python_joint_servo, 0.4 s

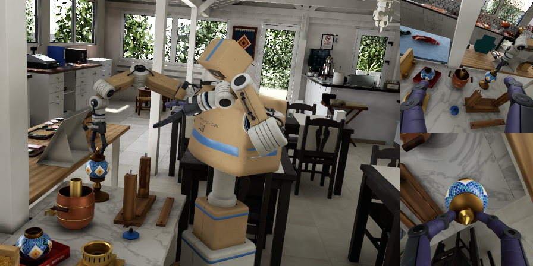R joints 119 44 -138 80 -66 24 -167, 431 -449 240, 0 0 -100, 32 -95 0, 35, tips 0 -26 146, 0 25 146. L joints 90 52 -35 142 -75 -2 -112, 377 121 530, 58 -71 -40, -61 -71 35, 126, tips 0 75 146, 0 -74 147. Torso joints 543. Base. Camera 977 1363 792, -51 -83 -22, -86 50 8
right.servo_j([2.075, 0.771, -2.410, 1.393, -1.157, 0.419, -2.907])
right.gripper.move(0.035)
right.move_thumb(0.000, -0.026, 0.146)
right.move_index(0.000, 0.025, 0.146)
left.servo_j([1.570, 0.899, -0.607, 2.482, -1.303, -0.040, -1.954])
left.gripper.move(0.126)
left.move_thumb(0.000, 0.075, 0.146)
left.move_index(0.000, -0.074, 0.147)
torso.move(0.543)
base.move(0.000, 0.000, 0.000)

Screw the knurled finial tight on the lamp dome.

right.servo_j([2.074, 0.771, -2.410, 1.393, -1.157, 0.418, -2.905])
right.gripper.move(0.020)
right.move_thumb(0.000, -0.017, 0.146)
right.move_index(0.000, 0.018, 0.146)
